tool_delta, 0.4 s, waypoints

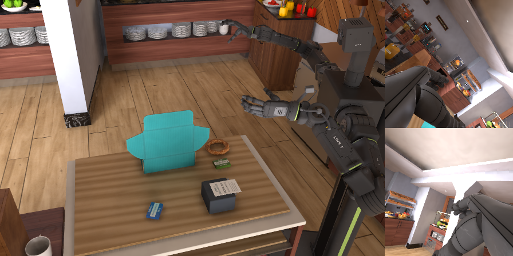R 184 573 1738, -86 50 6, -41 -77 49, 81, tips 13 -10 103, 18 89 104, 3 90 105, -10 90 102, -24 88 86. L 218 528 985, -59 -10 80, 80 -2 59, 81, tips 13 10 103, 18 -89 104, 3 -89 105, -11 -90 102, -24 -88 86. Base. Camera 1073, 1 56 83, 100 -2 0

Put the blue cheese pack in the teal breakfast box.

R424444516532500586500t500500500i500500500m500500500r500500500l500500500 L500500500500500500500
